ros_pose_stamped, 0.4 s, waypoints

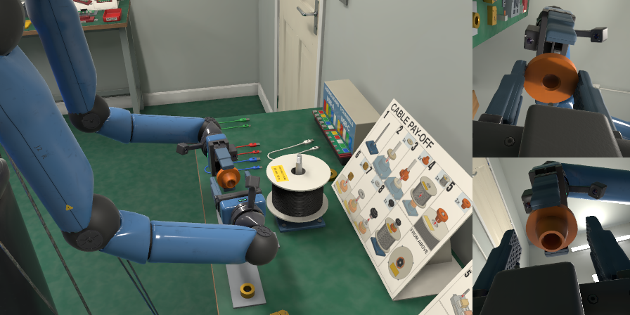R 416 36 980, -11 99 0, -99 -11 1, 72. L 413 62 978, 12 -99 0, 0 0 100, 53. Base. Camera 325 -858 1630, 10 83 -54, 99 -14 -4
right_pose: {position: {x: 0.4164, y: 0.0358, z: 0.9802}, orientation: {x: -0.526, y: 0.473, z: 0.529, w: 0.469}}
right_gripper: {position: 0.0720}
left_pose: {position: {x: 0.4129, y: 0.0617, z: 0.9779}, orientation: {x: 0.707, y: 0.043, z: 0.043, w: 0.705}}
left_gripper: {position: 0.0527}
base: {forward: 0.0000, left: 0.0000, turn_left: 0.000}

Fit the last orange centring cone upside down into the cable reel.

right_pose: {position: {x: 0.4203, y: 0.0014, z: 0.9776}, orientation: {x: -0.536, y: 0.473, z: 0.523, w: 0.465}}
left_pose: {position: {x: 0.4177, y: 0.0625, z: 0.9828}, orientation: {x: 0.726, y: 0.042, z: 0.044, w: 0.685}}
left_gripper: {position: 0.0428}
base: {forward: -0.0001, left: 0.0000, turn_left: 0.000}
